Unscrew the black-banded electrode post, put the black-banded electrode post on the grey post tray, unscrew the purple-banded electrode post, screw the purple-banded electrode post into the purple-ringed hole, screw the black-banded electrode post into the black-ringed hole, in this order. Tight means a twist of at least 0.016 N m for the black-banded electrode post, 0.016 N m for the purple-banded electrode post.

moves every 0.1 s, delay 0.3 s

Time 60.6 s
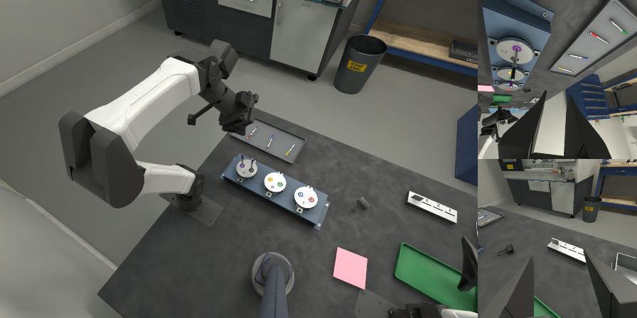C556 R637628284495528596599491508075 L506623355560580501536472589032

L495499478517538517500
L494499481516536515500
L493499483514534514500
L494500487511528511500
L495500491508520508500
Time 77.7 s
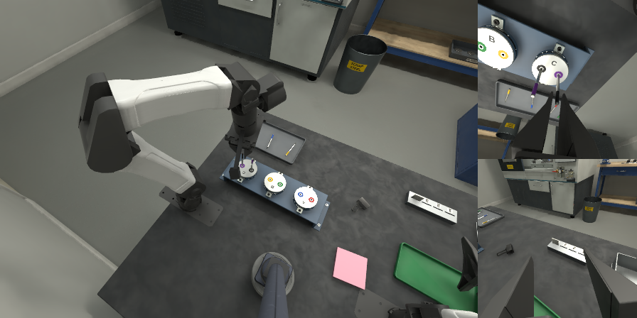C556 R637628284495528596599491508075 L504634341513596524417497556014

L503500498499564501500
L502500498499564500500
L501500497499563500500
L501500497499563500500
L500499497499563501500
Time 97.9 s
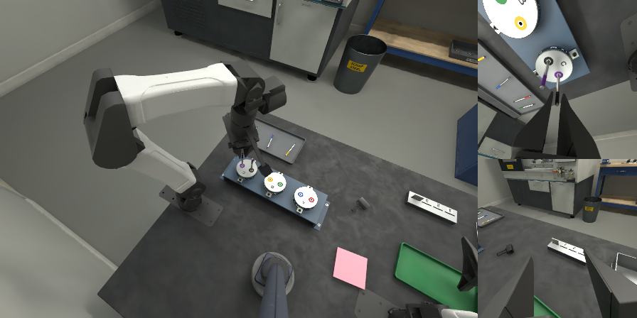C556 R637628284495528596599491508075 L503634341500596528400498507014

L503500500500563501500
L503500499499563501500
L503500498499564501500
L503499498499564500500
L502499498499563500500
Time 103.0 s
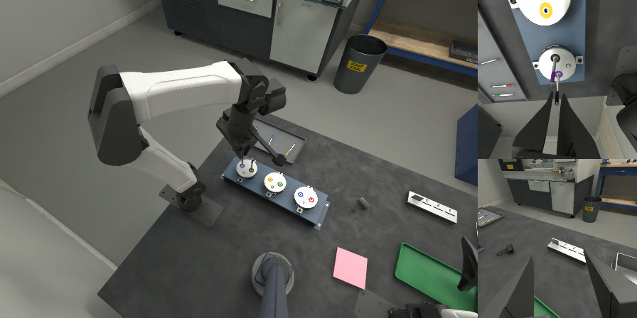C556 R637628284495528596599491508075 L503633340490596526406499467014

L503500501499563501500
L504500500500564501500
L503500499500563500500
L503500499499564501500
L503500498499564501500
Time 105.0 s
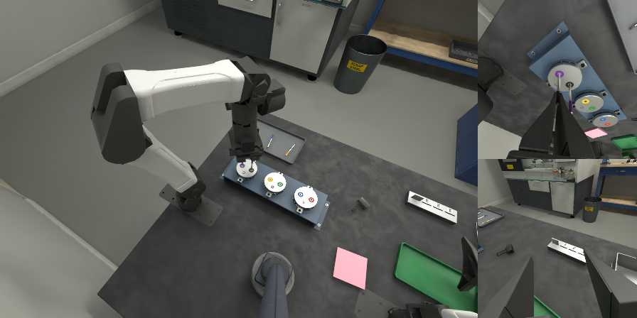C556 R637628284495528596599491508075 L504633339503597475600499510004

L502499502501446499500
L502499502501437499500
L501499503501436499500
L500499502500437499500
L500500502500436499500
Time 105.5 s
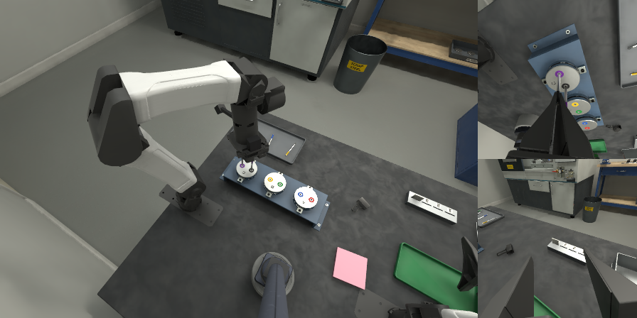C556 R637628284495528596599491508075 L505633339515597480584498555004

L500500501500437498500
L499500501501437498500
L499500501500437498500
L498500501500436499500
L498500500500437499500
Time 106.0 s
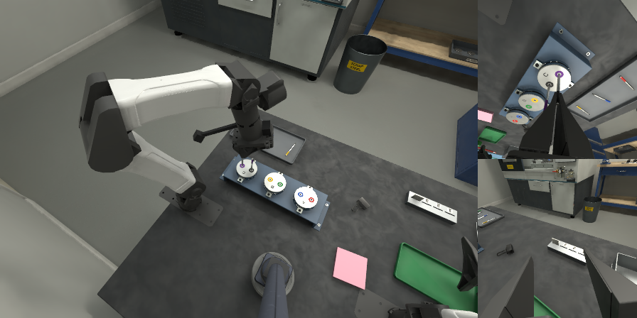C556 R637628284495528596599491508075 L505633340525597504495497600004

L497500500500437499500
L497500500500436499500
L497500499500437499500
L497500498500437499500
L497500498501438499500
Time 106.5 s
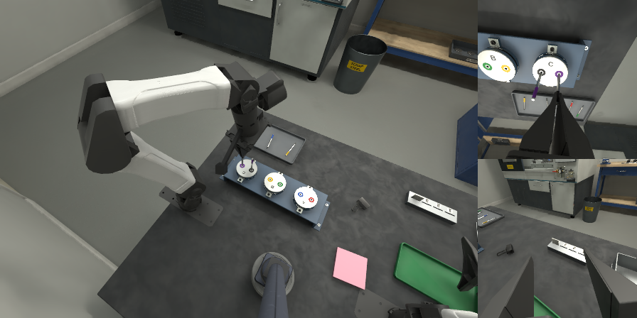C556 R637628284495528596599491508075 L504633341510596526411497545004

L497500497500437499500
L497500497500449499500
L498499498500472500500
hold
hold
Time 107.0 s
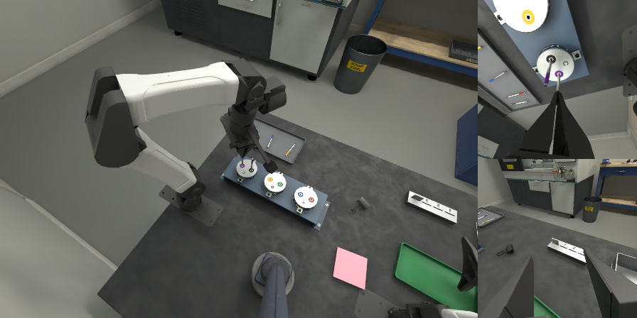C556 R637628284495528596599491508075 L503633340485596523415500447004

L499500500500499500510
hold
hold
hold
L499500499500504500500
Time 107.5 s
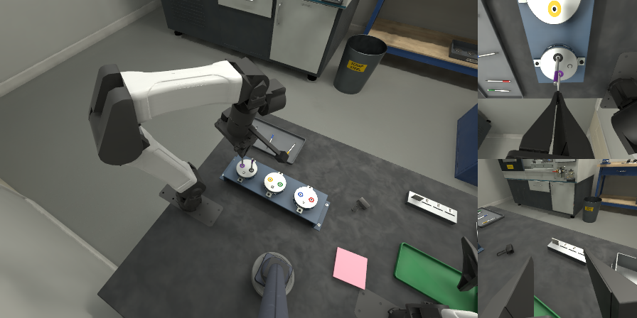C556 R637628284495528596599491508075 L503633340482596521424500435014

L500500500500523501500
L501500501500545501500
L502500502500559501500
L503500502500563501500
L504500502499564501500
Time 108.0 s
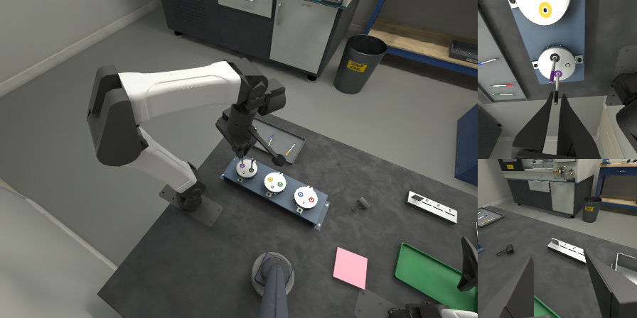C556 R637628284495528596599491508075 L503633340490596526406499467014

L503500502499563501500
L503500501499563501500
L503500500500564501500
L503500500500563500500
L503500499499563500500
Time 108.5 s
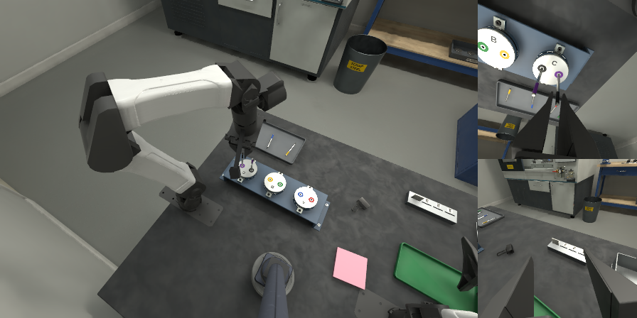C556 R637628284495528596599491508075 L504633341515596522423497564014

L503500498499563501500
L502500498499563501500
L501500498499564501500
L501500497499564500500
L501500497499564500500
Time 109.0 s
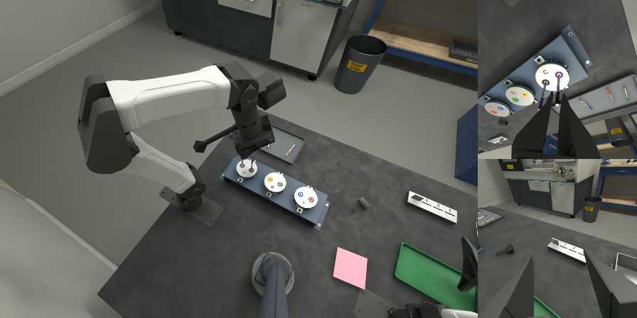C556 R637628284495528596599491508075 L505633341525597501506497600014

L500500497499564501500
L499500497500564501500
L498500497500560501496
L498500498499541501500
L499500499499519500497
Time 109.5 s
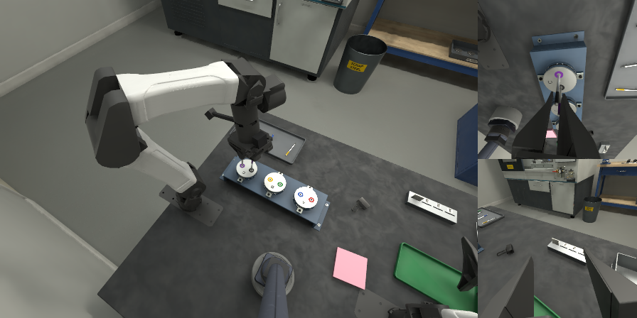C556 R637628284495528596599491508075 L505633340512597479590499544014

L500499500500505500500
L500499500500501500497
hold
L500500501501496500500
L501500501501477499500
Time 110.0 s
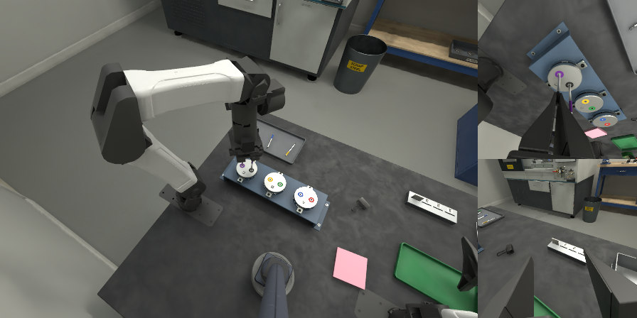C556 R637628284495528596599491508075 L504633339503597475600499510004

L502500502501454499500
L502500502500440499504
L501499503500436499500
L501499502500436499500
L500499501500436499500
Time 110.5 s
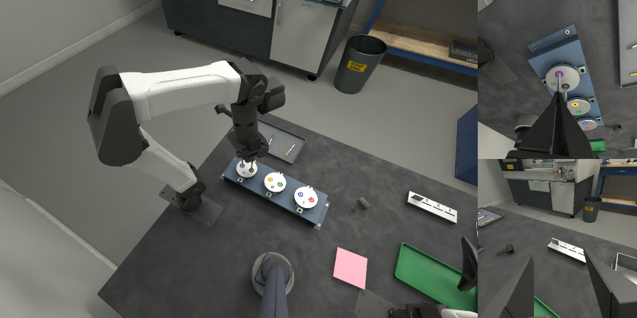C556 R637628284495528596599491508075 L505633340517597482578498563004

L500500501501436499500
L499500501500436499500
L499500501500436498500
L499500501500436498500
L498500500500436499500
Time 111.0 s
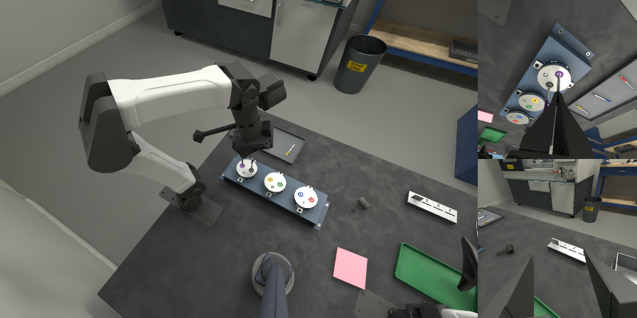C556 R637628284495528596599491508075 L505633341525597504495497600004

L497500500500437499500
L497500499500437499500
L497500499500437499500
L497500499500437499500
L497500498500437499500
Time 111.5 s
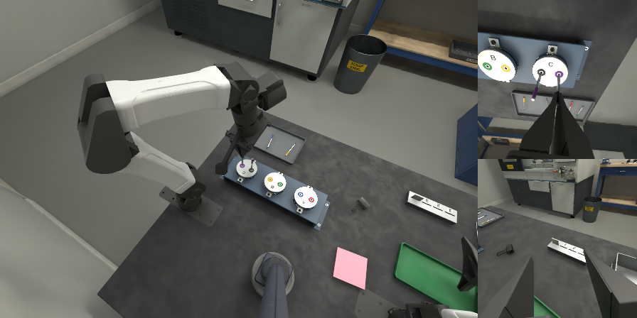C556 R637628284495528596599491508075 L504633341510596526411497545004

L497499497500438499500
L497499497500441499500
L498499498500460500500
L498499498500481500500
L499499499
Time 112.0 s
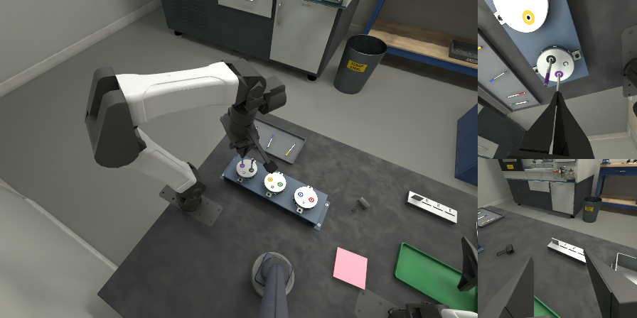C556 R637628284495528596599491508075 L503633340485596523415500448004

hold
L499499499500500500510
hold
hold
hold
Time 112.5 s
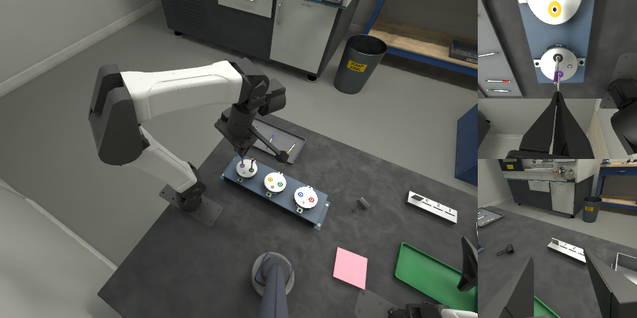C556 R637628284495528596599491508075 L503633340482596521424500435006

L499500500500503501500
L500500501500523501500
L500500502500545501500
L501500503500559501500
L502500502500563501500
L503500502499564501500
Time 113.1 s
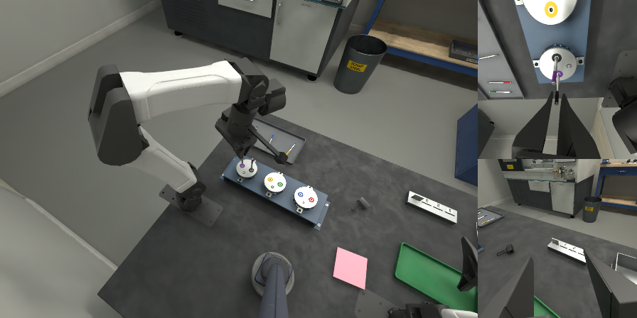C556 R637628284495528596599491508075 L503633340485596524414500448014

L503500502499563501500
L504500501500564501500
L504500500500563501500
L503500499500563501500
L503500498499564501500
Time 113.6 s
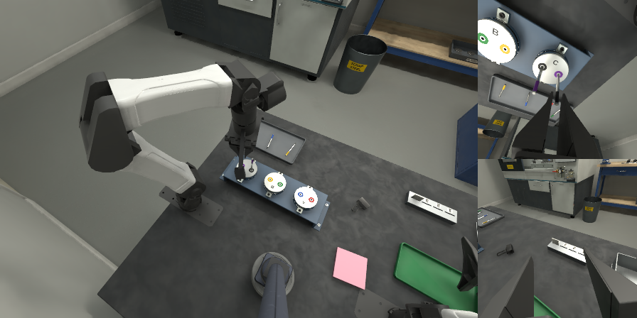C556 R637628284495528596599491508075 L504633341511596525412498547014

L503500498499563500500
L502500498499564500500
L501500498499564501500
L501499497499564501500
L500499497499563501500
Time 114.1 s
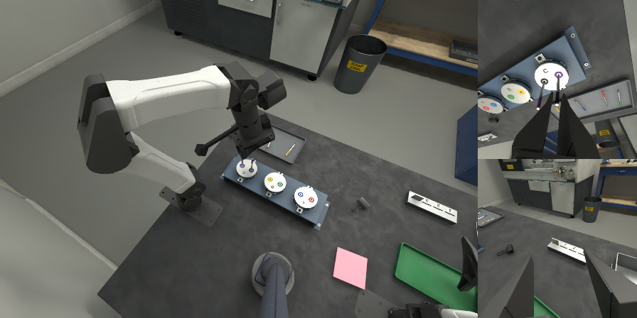C556 R637628284495528596599491508075 L505633341525597504496497600014

L499500497499563501500
L499500497499564501500
L498500498499560501496
L499500498499540500500
L499500499500519500497
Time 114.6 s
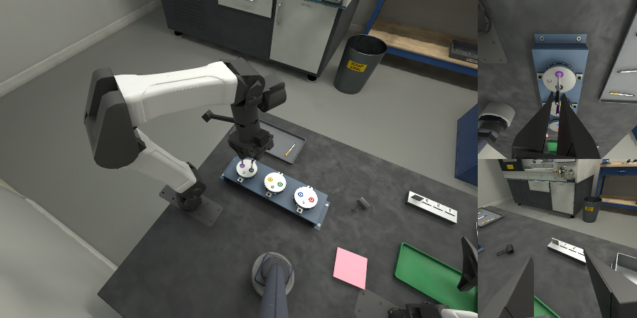C556 R637628284495528596599491508075 L505633340514597480585499553014

hold
L500500501500501500497
hold
L500500501500496500500
L501500501501476500504
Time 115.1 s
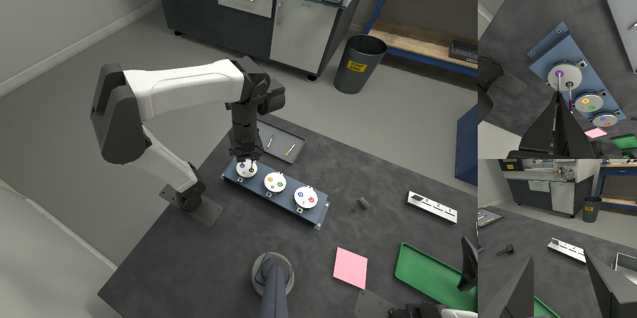C556 R637628284495528596599491508075 L504633339503597476600499510004

L502500502501454499500
L502500502501441499500
L501500502501436499500
L501500502500436499500
L500500502500437499500
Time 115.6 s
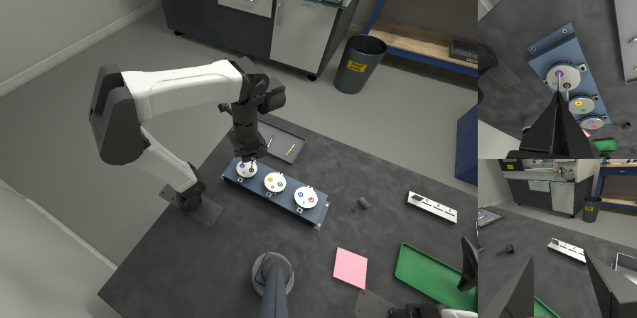C556 R637628284495528596599491508075 L505633339515597480584498554004

L500500502500436499500
L499500501500437499500
L499500501500437499500
L498500501500437498500
L498500500500436499500
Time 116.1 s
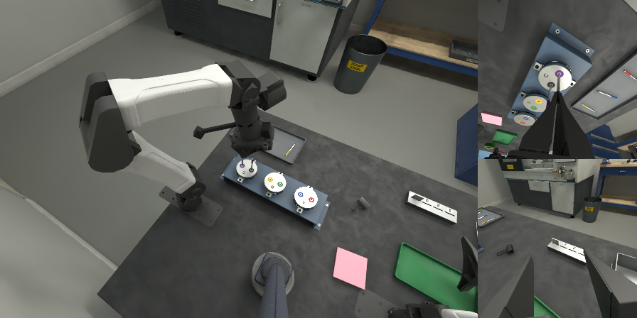C556 R637628284495528596599491508075 L505633340525597502505497600004

L497500500500436499500
L497500499500437499500
L497500499500437499500
L497500498500437499500
L497500498500437499500
